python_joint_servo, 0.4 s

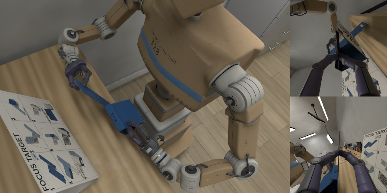R joints 22 22 -9 95 -61 32 147, 407 -76 1068, 15 94 31, 92 -1 -40, 0, tips 0 -6 145, 0 6 146. L joints 1 39 -18 106 -46 34 4, 318 105 953, 20 -97 11, 38 -3 -92, 0, tips 0 5 145, 0 -6 145. Torso joints 493. Base. Camera 519 359 1764, -35 -35 -87, -82 56 11
right.servo_j([0.386, 0.378, -0.153, 1.650, -1.071, 0.565, 2.562])
right.gripper.move(0.000)
right.move_thumb(0.000, -0.006, 0.145)
right.move_index(0.000, 0.006, 0.146)
left.servo_j([0.018, 0.678, -0.311, 1.856, -0.797, 0.591, 0.076])
left.gripper.move(0.000)
left.move_thumb(0.000, 0.005, 0.145)
left.move_index(0.000, -0.006, 0.145)
torso.move(0.493)
base.move(0.000, 0.000, 0.000)

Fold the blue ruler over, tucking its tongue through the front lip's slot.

right.servo_j([0.326, 0.393, -0.146, 1.710, -1.044, 0.549, 2.481])
right.move_thumb(0.000, 0.020, 0.128)
right.move_index(0.000, -0.030, 0.119)
left.servo_j([0.130, 0.666, -0.427, 1.675, -0.838, 0.716, -0.094])
left.move_thumb(0.000, -0.019, 0.129)
left.move_index(0.000, 0.029, 0.121)
